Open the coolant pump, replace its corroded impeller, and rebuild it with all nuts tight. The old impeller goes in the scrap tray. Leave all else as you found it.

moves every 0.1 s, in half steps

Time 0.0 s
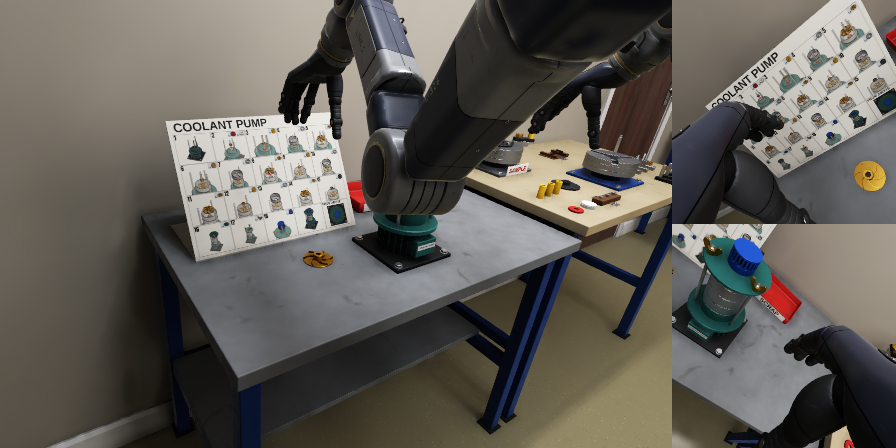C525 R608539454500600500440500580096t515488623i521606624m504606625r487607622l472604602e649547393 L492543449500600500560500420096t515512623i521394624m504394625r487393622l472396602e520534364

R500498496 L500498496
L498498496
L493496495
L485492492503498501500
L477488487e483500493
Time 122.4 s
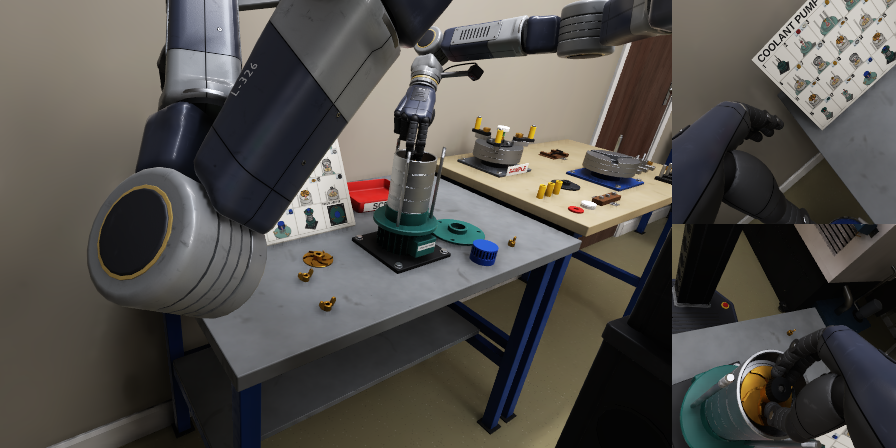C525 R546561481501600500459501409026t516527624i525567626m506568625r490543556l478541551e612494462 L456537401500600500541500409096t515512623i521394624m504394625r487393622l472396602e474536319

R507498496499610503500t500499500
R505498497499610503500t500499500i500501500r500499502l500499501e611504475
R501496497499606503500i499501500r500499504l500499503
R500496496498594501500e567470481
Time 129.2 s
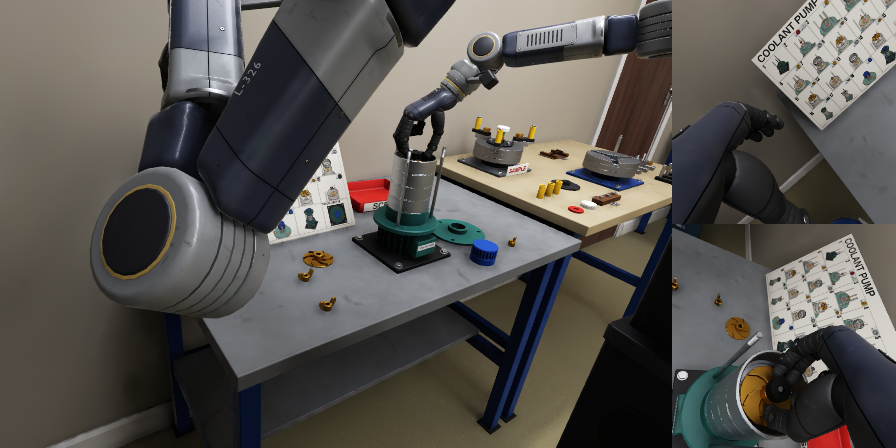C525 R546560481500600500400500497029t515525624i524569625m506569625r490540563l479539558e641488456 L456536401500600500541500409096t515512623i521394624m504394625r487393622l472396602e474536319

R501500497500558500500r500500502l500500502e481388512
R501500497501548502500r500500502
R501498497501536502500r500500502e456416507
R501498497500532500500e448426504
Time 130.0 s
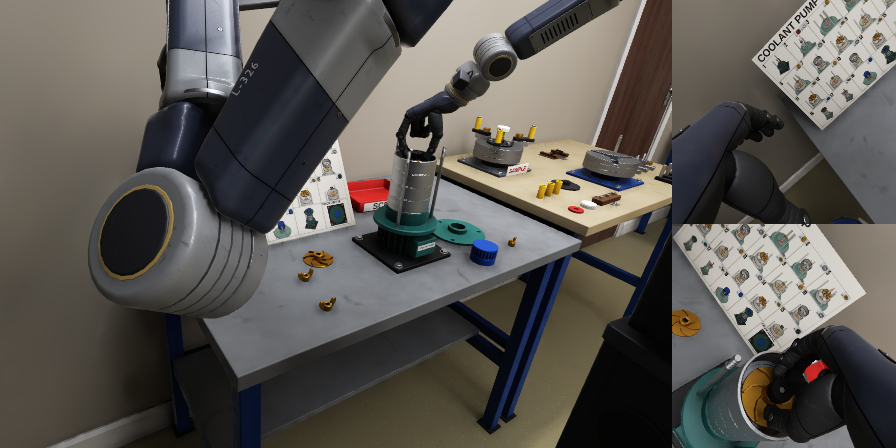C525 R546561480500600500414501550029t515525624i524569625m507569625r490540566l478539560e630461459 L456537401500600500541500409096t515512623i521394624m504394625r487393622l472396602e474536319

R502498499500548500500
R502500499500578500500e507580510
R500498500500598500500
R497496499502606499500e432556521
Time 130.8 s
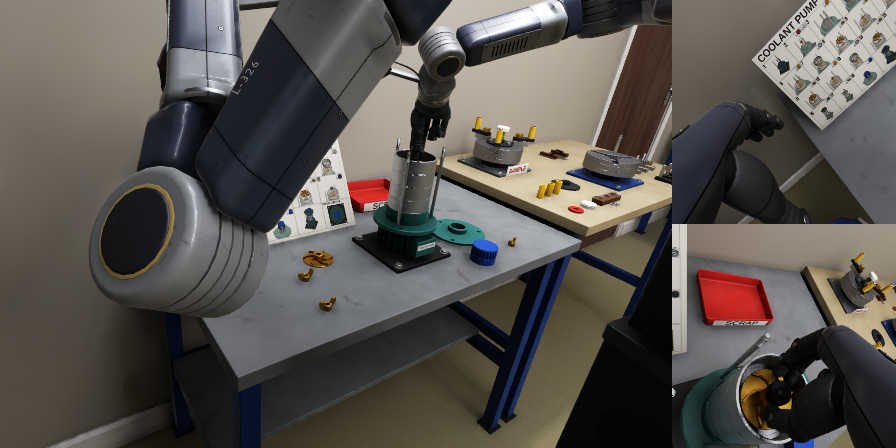C525 R545560481499600500534500594029t515525624i524569625m507569625r490540566l478539560e611486463 L456537401500600500541500409096t515512623i521394624m504394625r487393622l472396602e474536319

R503502496498590496500
R503500496499546498500
R503500496
hold
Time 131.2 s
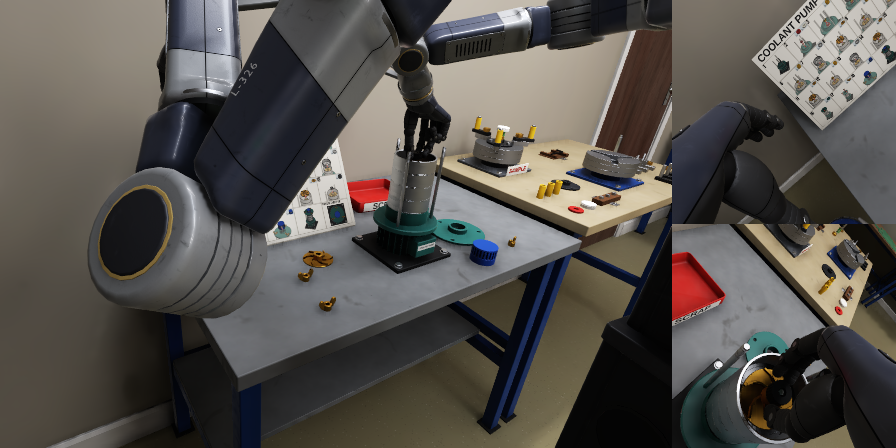C525 R546560481500600500569500573029t515525624i524569625m507569625r490540566l478539560e602490462 L456537401500600500541500409096t515512623i521394624m504394625r487393622l472396602e474536319

hold
hold
Rt500504500i500496500m500497500
R502500499500498500500t500505500i500495500m500495500
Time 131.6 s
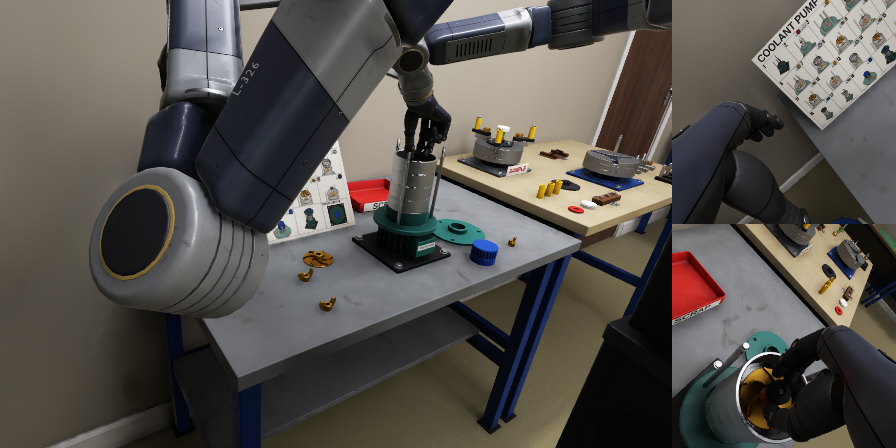C525 R546560480500600500568500573025t515527624i524567626m507567625r490540566l478539560e602490462 L456537401500600500541500409096t515512623i521394624m504394625r487393622l472396602e474536319

R502500499500496500500t500505500i500495500m500495500
R504498498500488500500t500501500m500498500
R504498498500452500500t501512496i499495498m499495498r500500499l501500499e532476506
R503498496500414500500t502525491i498489496m499490495r500500497l501500497
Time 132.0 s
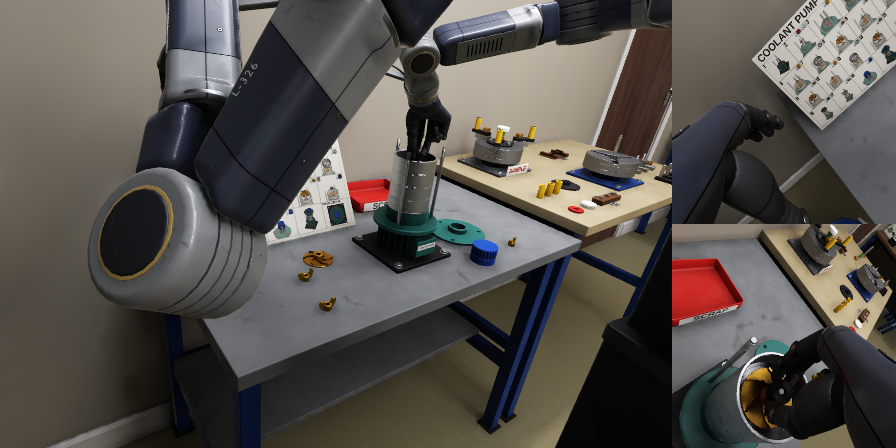C525 R545560480500600500547500588019t516530624i524564625m506564625r490540565l479539559e605488463 L456537401500600500541500409096t515512623i521394624m504394625r487393622l472396602e474536319

R503498496500396500500t503533486i498485494m499486493e582462503
R504498498500392500500t502531487r500500497l501500497e590460496
R504498500501392502500i498484495m500485494r500500497e596456489
R504496500499392503500r500500497l500500498
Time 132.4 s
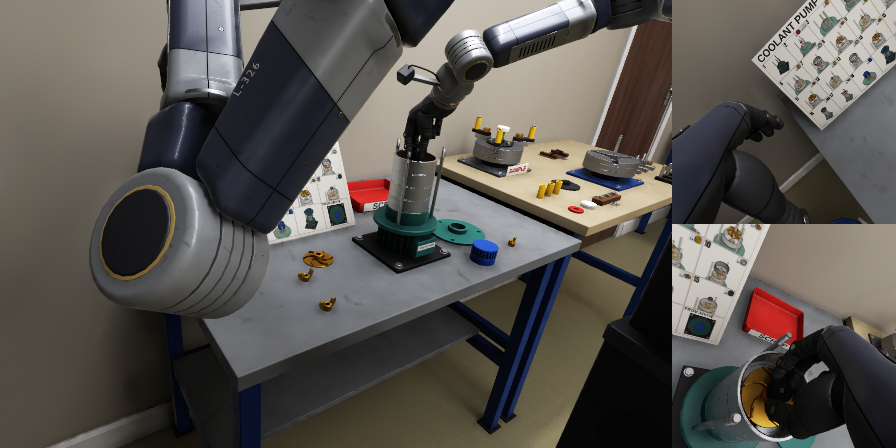C525 R546561480500600500468500595017t517532624i524563625m506564625r490540561l479539555e624479462 L456536401500600500541500409096t515512623i521394624m504394625r487393622l472396602e474536319

R504498500498398501500r500500497l500500498e569452480
R504500498500404500500e533432485
R504498498501426502500t501529487r500501497l500501498
R504498498499454503500
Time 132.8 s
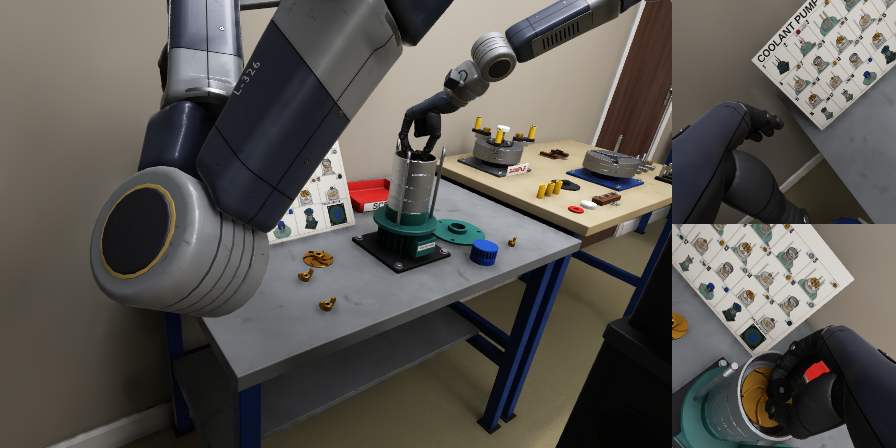C525 R546560480500600500419500558017t517532624i525563625m506564625r491540558l479540553e633466459 L456537401500600500541500409096t515512623i521394624m504394625r487393622l472396602e474536319

R504498498498470501500t501528489i497485495m499485494l500501498
R502498499500474500500
R503498501500476500500t500526490i497486495m500486494r499501499l500501499e481476498
R503498501501476502500t500525490
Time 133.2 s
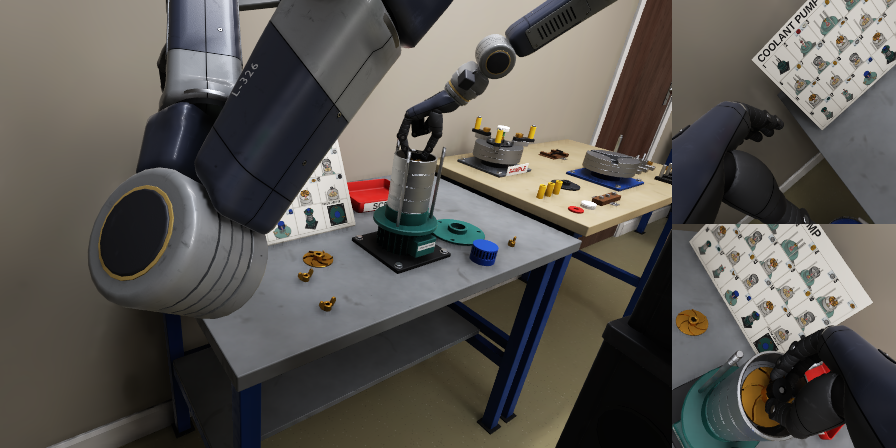C525 R546560480500600500409500541017t516532624i525563625m506564625r490541557l478541551e628458458 L456537401500600500541500409096t515512623i521394624m504394625r487393622l472396602e474536319

R503498501501474502500t500523491i497487496m500488495r500502499l500501499
R503498501500474500500t500522492i497488496
R503498501500468500500t499516494i498491497m499491496e545590495
R501498502500452500500t499518494i498490497m499490496r499501500e544620489 Le500498500
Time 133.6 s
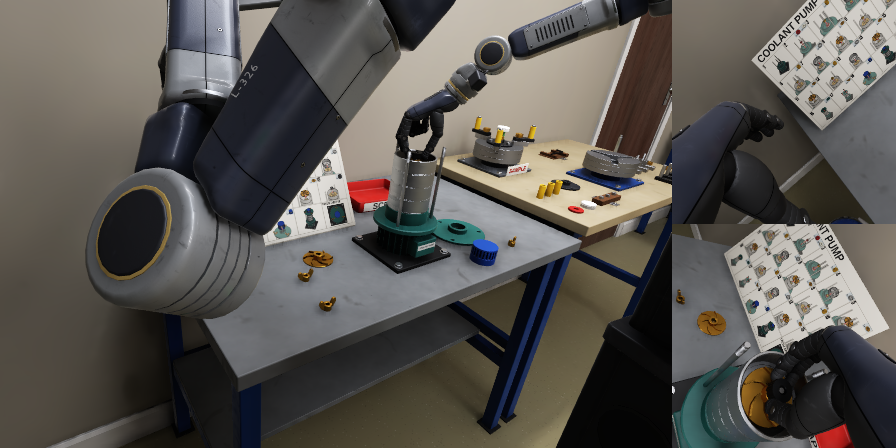C525 R546560480500600500402500518018t516531624i524563625m506564625r490543556l478542551e638472458 L456537401500600500541500409096t515512623i521394624m504394625r487393622l472396602e473537319

R503498501500440500500t499523492i498488496m500488495e527626486
R503498501500434500500t500529488i497485495m500486494e493608490
R504498503500420500500t500530487i497484494m500485493
R501498502500404500500
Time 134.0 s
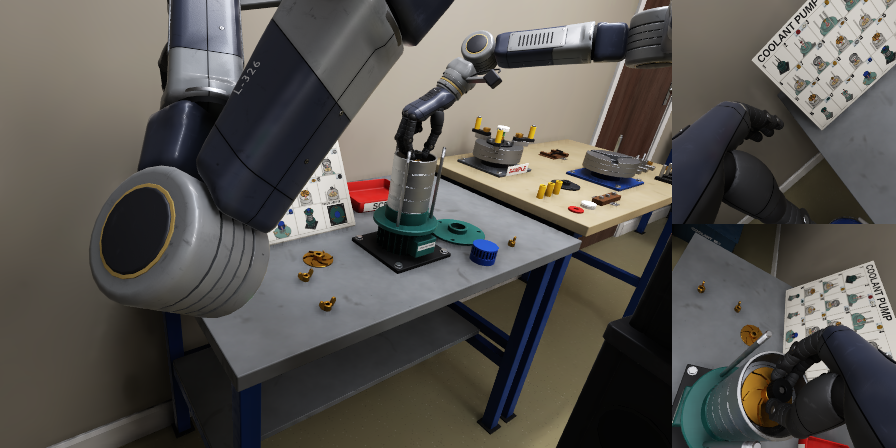C525 R546560480500600500407500463017t516532624i524563625m506564625r490543556l478542551e637495456 L456536401500600500541500409096t515512623i521394624m504394625r487393622l472396602e474536319

R501498502500396500500t500529488e402510528
R501498502500392500500
R500498500502392499500e374484522
R499498498502396499500t500522492i498488496m499488495e374472513
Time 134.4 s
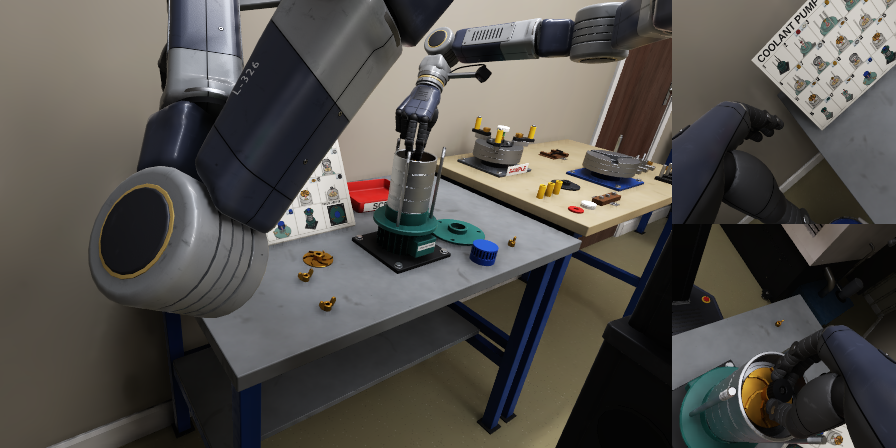C525 R546560481499600500453500412017t516532624i524563625m507564625r490543556l478542551e615495461 L456537401500600500541500409096t515512623i521394624m504394625r487393622l472396602e474536319

R499498498499430498500t500509498i499495499m500495499
R499498498499470498500t500499500i500501500m500501500
R501498497502490499500t500499500i500502500m501502500
R503498496502500499500t499498500i500503500m500504500
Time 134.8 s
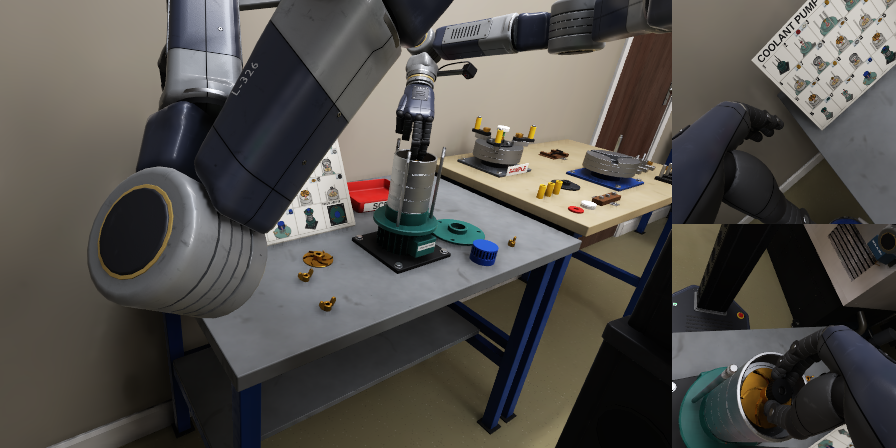C525 R546560481499600500485500401022t517529624i524565626m507566625r490543556l478542551e604493462 L456537401500600500541500409096t515512623i521394624m504394625r487393622l472396602e474536319

R502500499502540499500t499497500i500504500m500504500
R503500501499584498500i500503500e590510496
R506498499500606500500t499497500m500501500r500499501l500500501
R507498496500610500500r500498503l500499503e621504481
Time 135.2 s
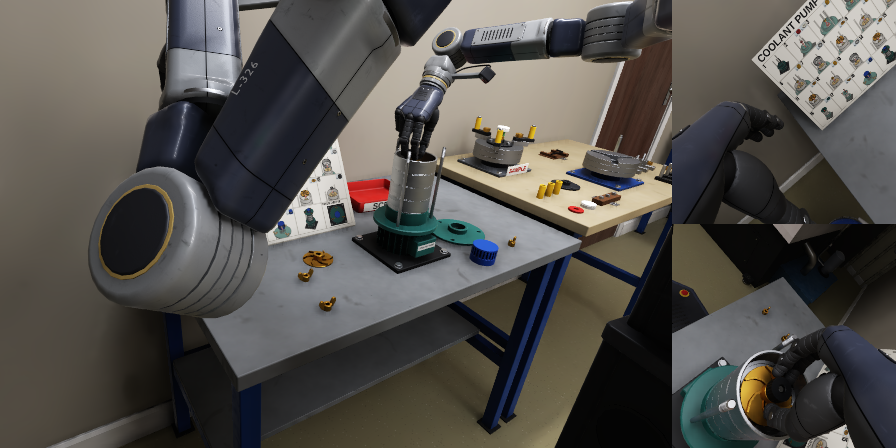C525 R546560481501600500430501428028t515526624i524569626m506569625r490542557l478542551e620494461 L456537401500600500541500409096t515512623i521394624m504394625r487393622l472396602e474536319

R505496497500610500500r500499503l501497504e607492476
R501496497501606502500r500499506l500499504
R498498496501590502500l500500502e562468481
R500498496499574503500r500499505l501500502e531444495
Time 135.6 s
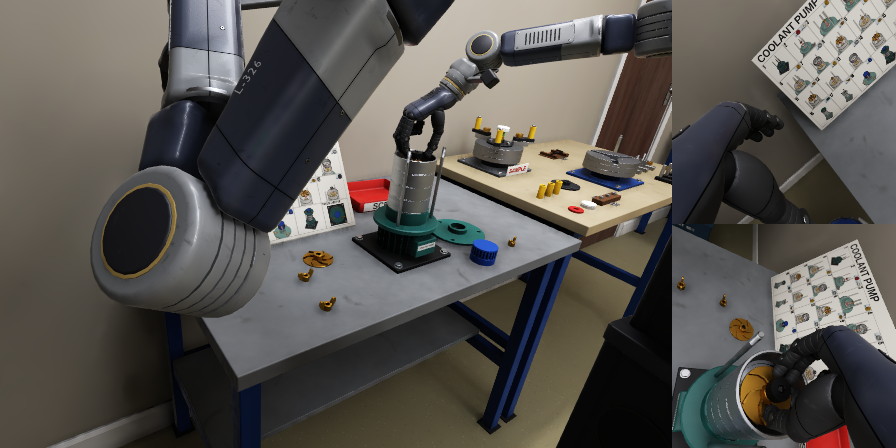C525 R546560481501600500400501493029t515525624i524569626m506569625r490541563l478540555e640490456 L456536401500600500541500409096t515512623i521394624m504394625r487393622l472396602e474536319

R501500497501564502500l501500502
R501500497500558500500e490424507
R501498497500548500500r500500501l500500502e471414510
R501498497501540502500e460416509
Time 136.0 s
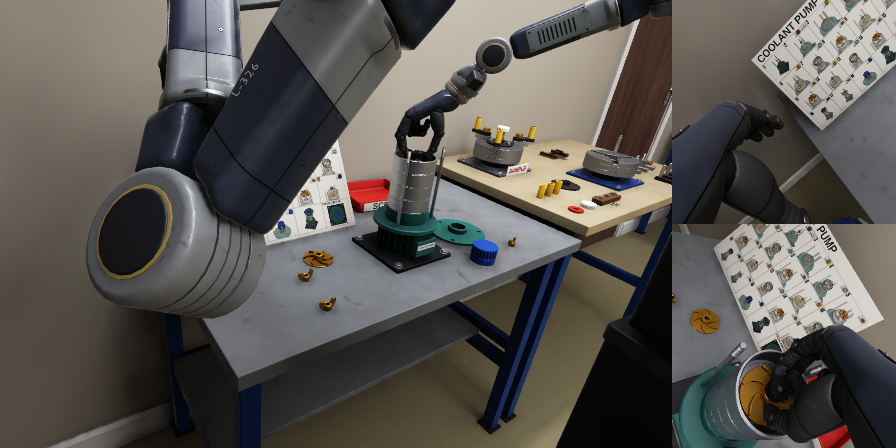C525 R546560481501600500406501533029t515525624i524569626m506569625r490540565l478540558e638473458 L456537401500600500541500409096t515512623i521394624m504394625r487393622l472396602e473536319

R500498496498536501500r500500501e456430507
R502498495498534501500l501500501
R503498496500536500500
R501498497500540500500e513538503
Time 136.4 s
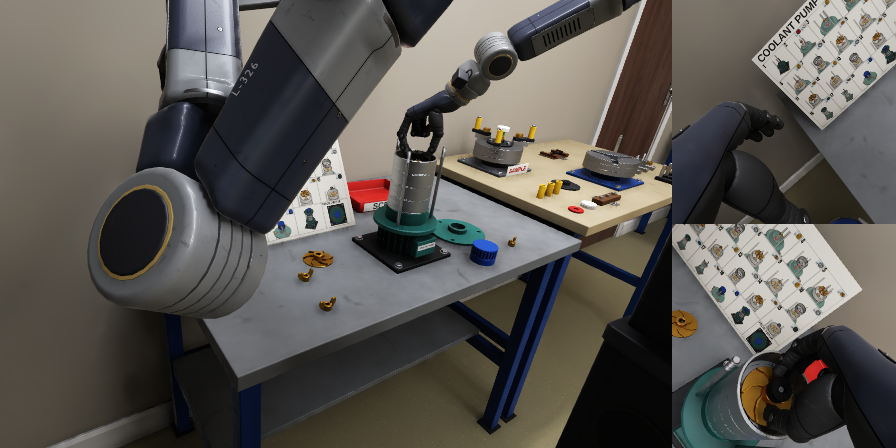C525 R546560480500600499418501557029t515525624i524569626m506569625r490540566l479540559e634465458 L456537401500600500541500409096t515512623i521394624m504394625r487393622l472396602e474536319

R499500498500560500500
R500500500500582500500e488570511
R500498500502596499500
R497498499502604499500e425548521
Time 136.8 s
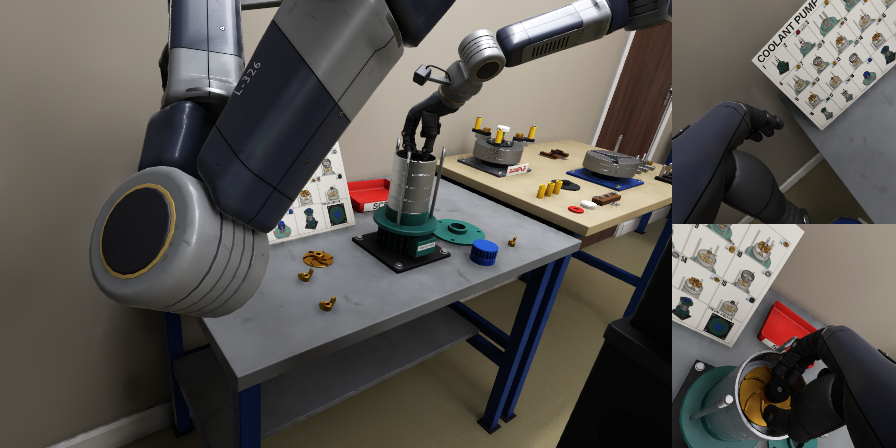C525 R546560480500600499466501594029t515525624i524569626m506569625r490540566l479540559e631479460 L456536401500600500541500409096t515512623i521394624m504394625r487393622l472396602e474536319

R497498499500608500500
R499498498499610498500e400542511
R501500497499612498500
R502500499501610497500e405542495
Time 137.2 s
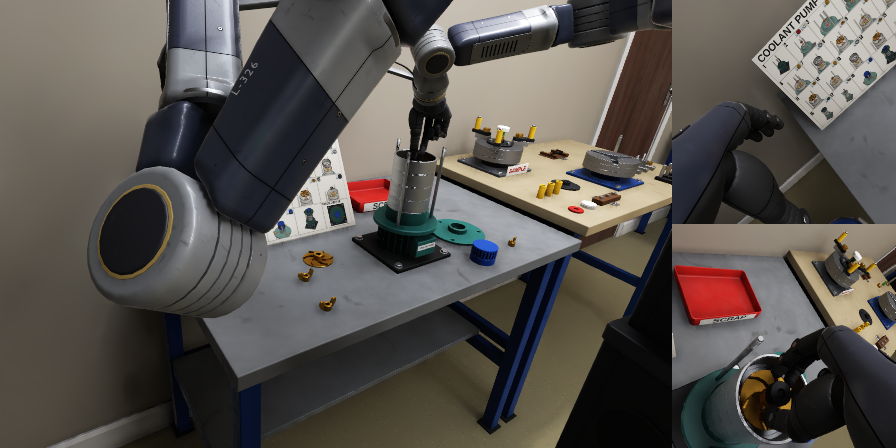C525 R545560481499600500547500588029t515525624i524569626m506569625r490540566l479540559e611489463 L456537401500600500541500409096t515512623i521394624m504394625r487393622l472396602e474536319

R504502495498580496500
R502500495499536498500
R503500496
hold
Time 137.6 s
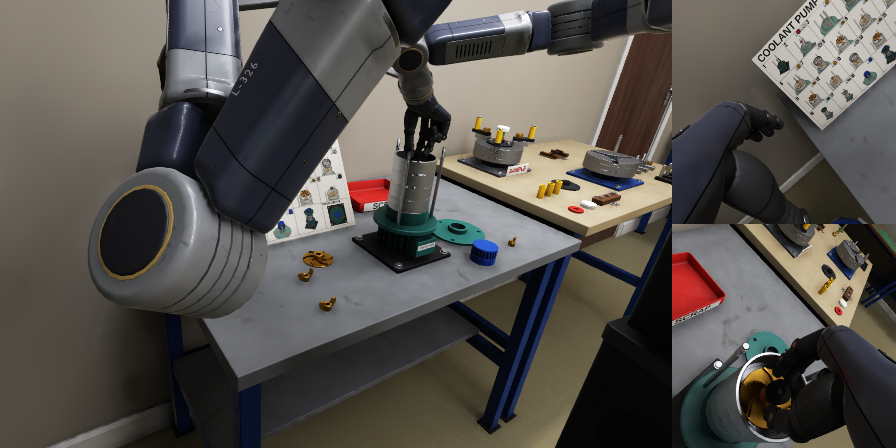C525 R545560480500600500569500573029t515525624i524569626m506569625r490540566l479540559e603493462 L456537401500600500541500409096t515512623i521394624m504394625r487393622l472396602e474536319

hold
hold
Rt500505500i500494500m500495500
hold
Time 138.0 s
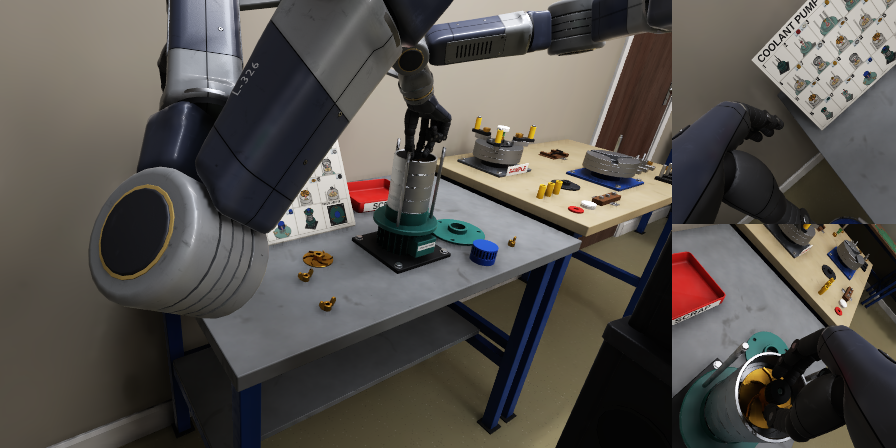C525 R546560480500600500568500573027t515526625i524567626m506568625r490540566l479540559e603493462 L456537401500600500541500409096t515512623i521394624m504394625r487393622l472396602e474536319

R502498499500498500500t500505500i500494500m500495500
R502498499500488500500t500505499i500497499m500498499
R502500499500452500500t501518494i499491497m499492496r500500497l500500499e532478506
R503500496500412500500t503529489i498486495m499487494l500500497
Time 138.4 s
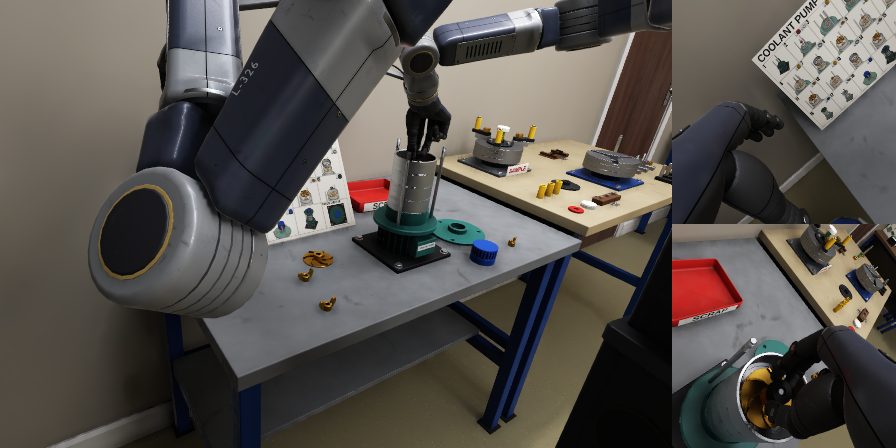C525 R545560480500600500547500588018t516530624i524563625m506564625r490540565l479540558e606491462 L456537401500600500541500409096t515512623i521394624m504394625r487393622l472396602e474536319

R505498497500396500500t503532486i497484494m499485493r500500497e585460503
R505498497498392501500i497483494m500484494r500500497l501500498
R504498500498392501500r500500497l501501498e596454489
R504498500501392502500r500500497l501501498
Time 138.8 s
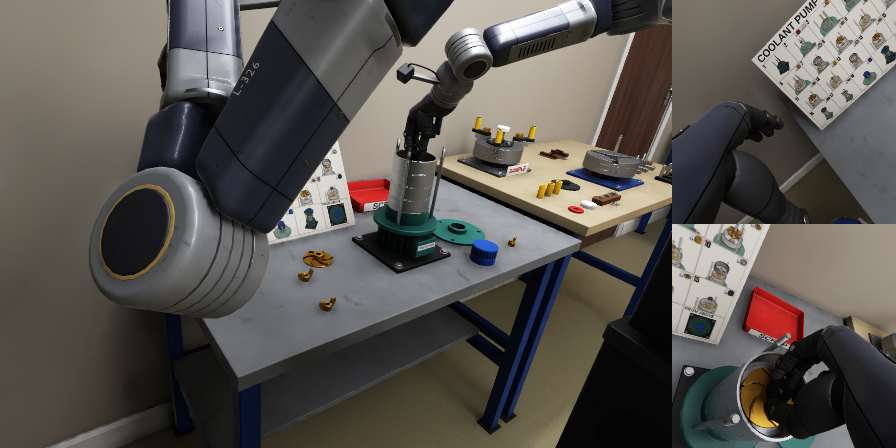C525 R546560480501600499468501595016t517531624i525562625m506563625r490540561l479540555e625482462 L456537401500600500541500409096t515512623i521394624m504394625r487393622l472396602e474536319

R504498498501398502500m500485493r500500497l500500498e573450480
R505500497498406501500t501527489i497485495m500486494l500500498
R504498498498424501500t500524490i497486495m500487494r500501497l500500498e509432491
R504498498499448503500t500522492i497487496m499488495l500501498
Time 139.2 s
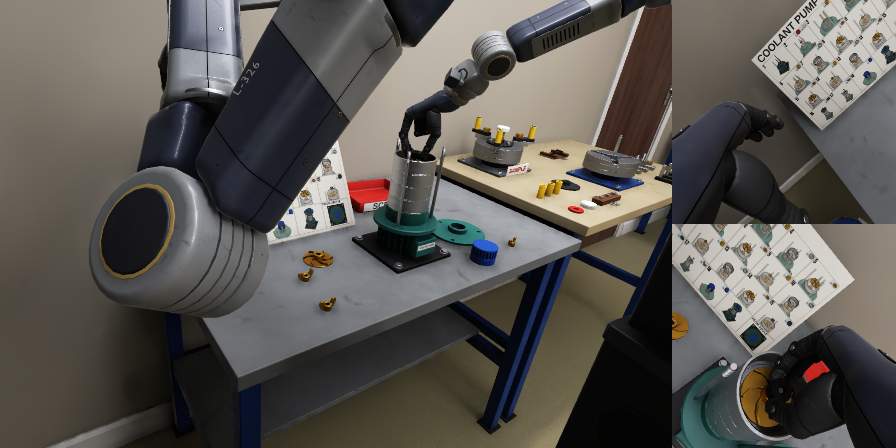C525 R546560480501600499421501561017t517532624i525563625m507564625r490540558l479540553e635469459 L456537401500600500541500409096t515512623i521394624m504394625r487393622l472396602e474536319

R504498498499462503500t500520493i497488496m499489496
R504498500500466500500r500501499l500501499e488476499
R503498501502468499500t499519494
R503498501501468502500t499520493r500501499e537558497
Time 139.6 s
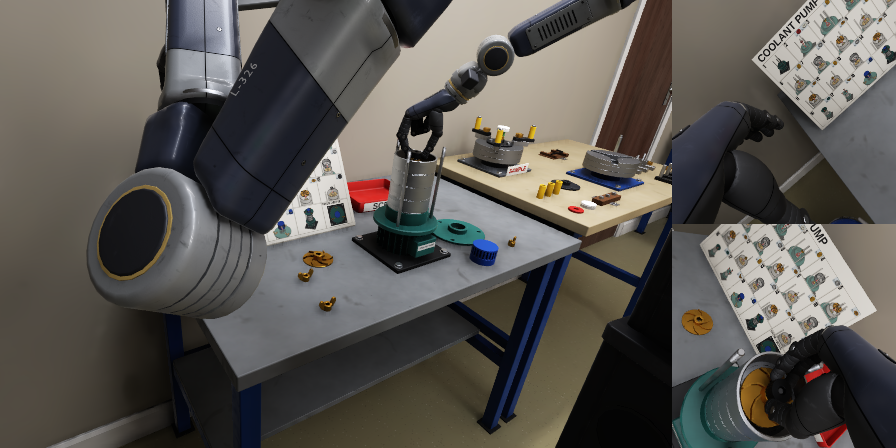C525 R546560480501600500406500534017t516531624i524563625m506563625r490542557l478542551e634464458 L456537401500600500541500409096t515512623i521394624m504394625r487393622l472396602e474536319

R503500501498462501500t500522492i497487495m500489495r500501499e548596493
R504498503498450501500e543620487
R504498503500440500500t500524491i497487495m500488495r499501499e520624485
R503498501500436500500t500527489i497485495m500487494e492610488
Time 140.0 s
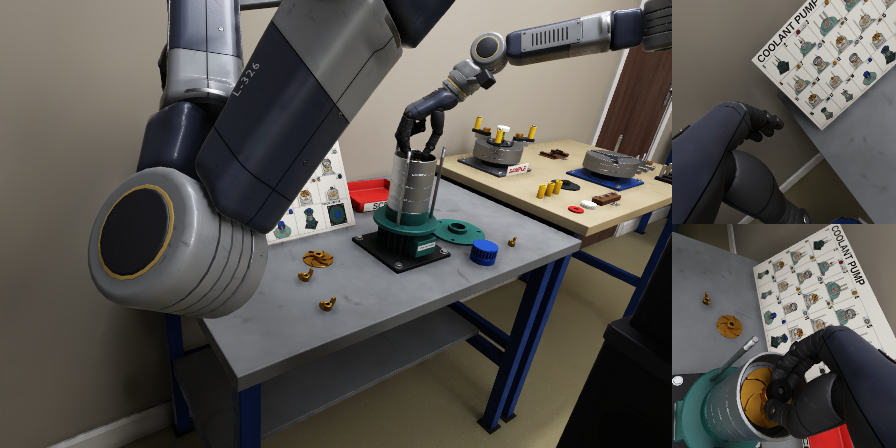C525 R546560480500600500400500502017t516531624i524563625m506563625r490543556l478542551e642487456 L456536401500600500541500409096t515512623i521394624m504394625r487393622l472396602e474536319

R504498503500422500500t500529488i497483494m500486494
R502498504500406500500
R502498504500396500500e403508530
R501498502500392500500
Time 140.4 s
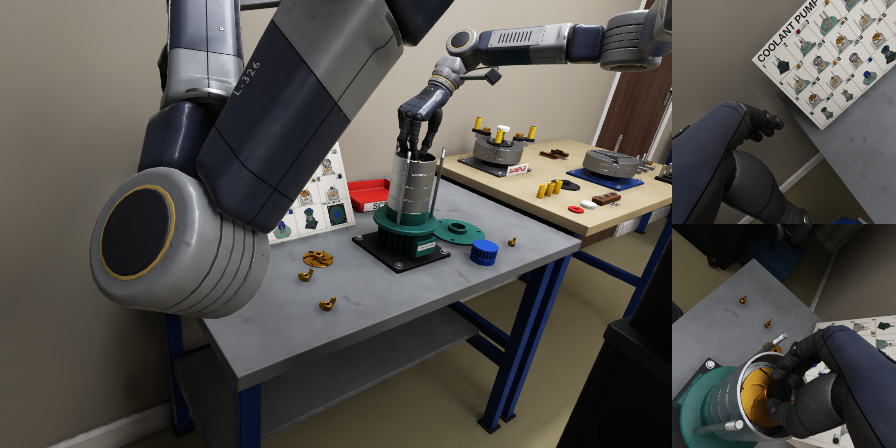C525 R546560480500600501428500431017t516532624i523563625m506564625r489543556l478542551e628497459 L456537401500600500541500409096t515512623i521394624m504394625r487393622l472396602e474536319

R500498500499392498500t500527489i498484494e375478524
R499498498499396498500t499522492i498486496m500488495e370470515
R499498498499426498500t500510497i499494498m500495498
R501498497500468500500t501500500i499501500m500501500
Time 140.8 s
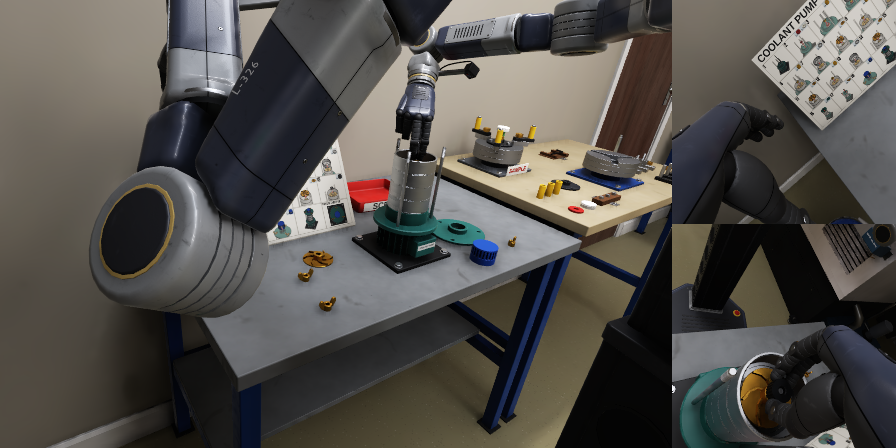C525 R546560481500600500482500402018t516531624i524563626m506564625r489543556l478542551e605493462 L456537401500600500541500409096t515512623i521394624m504394625r487393622l472396602e474536319

R501498497500490500500t500499500i499502500m500502500
Rt499498500i500503500m500503500
R502500499499534498500t499497500i500504500m500504500
R503500501502580499500t499497500i500504500e589510499
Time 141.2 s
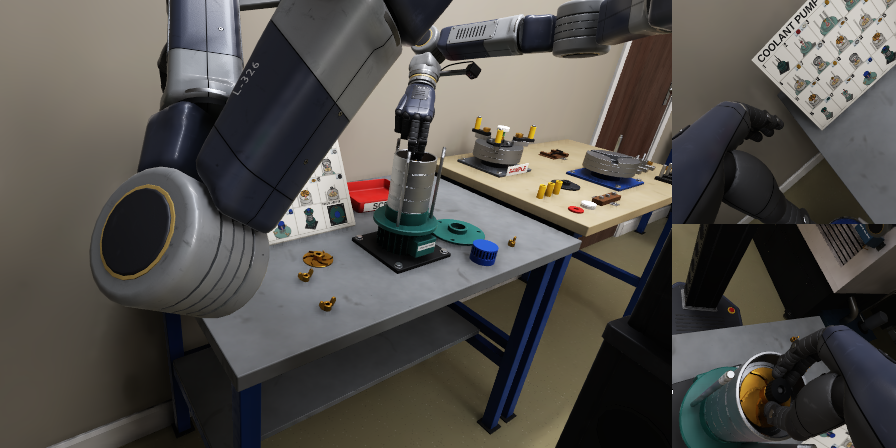C525 R546560481500600500466500406026t516527624i524568626m506568625r489543556l478542551e607494462 L456537401500600500541500409096t515512623i521394624m504394625r487393622l472396602e474536319

R506498499500604500500t500497500i500502500m500501500r500500501l500500501
R507496496498610501500t500498500r500499504l501498503e621508481
R504498495501610502500t499499500r501497505l501497504e611498475
R503498496500608500500m501500500r500498506l501498505
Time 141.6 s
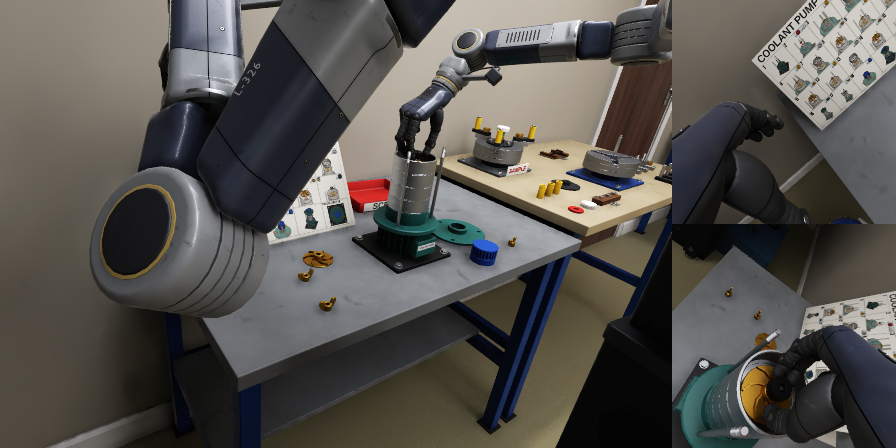C525 R547560481501600500413501451029t516525624i524569626m506569625r490541559l479540554e632495458 L456536401500600500541500409096t515512623i521394624m504394625r487393622l472396602e474536319

R500498496499594503500r500500504e565464482
R498498496501574502500r500501503l500500503
R501498497500564500500r500500502
R501500497500560500500r500500502l500500502e496434506
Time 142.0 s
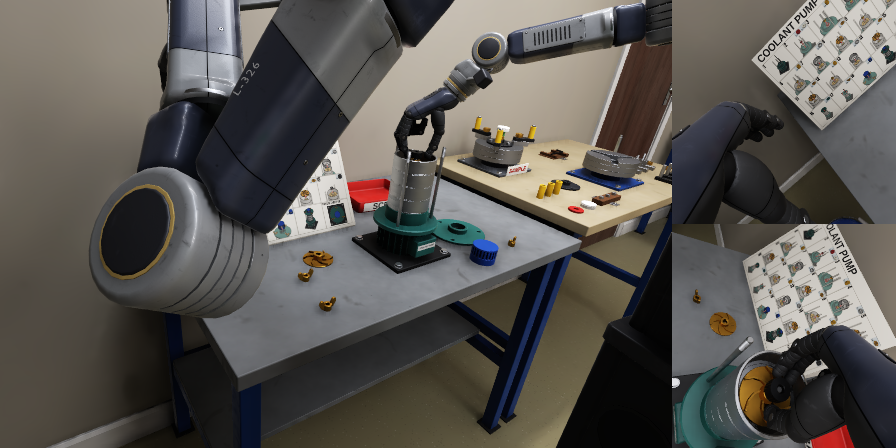C525 R546560481501600500401501516029t515525624i524569626m506569625r490541564l478539558e642485456 L456537401500600500541500409096t515512623i521394624m504394625r487393622l472396602e474536319

R501500497501552502500e480420510
R500498496501544502500r500500501e465418511
R500498496498540501500
R500498496498540501500
